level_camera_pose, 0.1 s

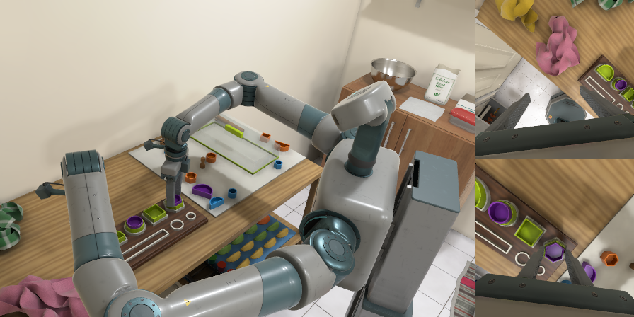R -106 961 1106, 0 100 0, 22 0 98, 54. L -239 797 679, 1 100 0, -13 0 99, 128. Base. Camera 1023, 6 58 81, 99 -11 0
R474740526500600500522500598054 L440699420501600500487500599128 B500500500

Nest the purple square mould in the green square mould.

R473734529500600500522500597054
